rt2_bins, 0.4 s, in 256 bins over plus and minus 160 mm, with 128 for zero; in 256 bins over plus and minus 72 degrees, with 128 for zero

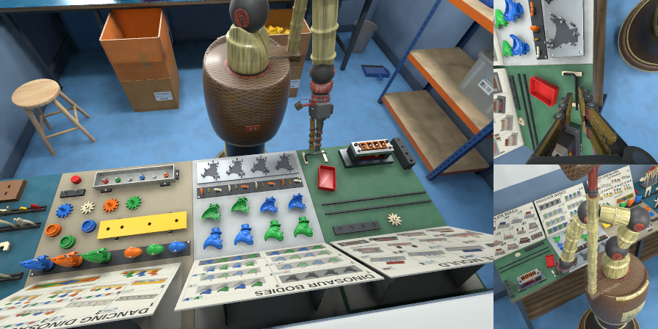R 314 241 46, 47 1 -89, -89 0 -47, 13. Base. Camera 877 -134 800, -56 10 -83, 14 99 2

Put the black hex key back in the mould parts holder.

0 126 128 166 128 140 128 178 128 128 128
